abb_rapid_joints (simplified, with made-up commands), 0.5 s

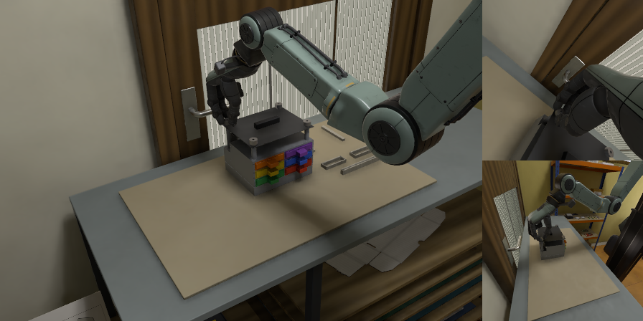R joints -23 24 89 -2 -77 3, 670 262 159, -2 -1 -100, 94 33 -2, 5, tips 16 42 147, 31 65 149, 8 67 149, -13 52 68. Torso joints 828. Base. Camera -287 491 654, 82 -22 -53, -29 -95 -6
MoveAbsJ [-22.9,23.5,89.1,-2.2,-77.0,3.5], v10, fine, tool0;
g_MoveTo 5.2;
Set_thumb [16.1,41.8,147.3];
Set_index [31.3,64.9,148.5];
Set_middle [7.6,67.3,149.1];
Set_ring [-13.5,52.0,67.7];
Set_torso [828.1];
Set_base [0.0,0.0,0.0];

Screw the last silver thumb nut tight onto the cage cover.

MoveAbsJ [-26.9,24.2,88.2,-15.2,-79.9,24.8], v150, fine, tool0;
g_MoveTo 0.0;
Set_thumb [25.3,70.7,135.3];
Set_index [28.1,53.4,143.6];
Set_middle [6.6,53.3,141.1];
Set_ring [-13.4,51.5,67.6];
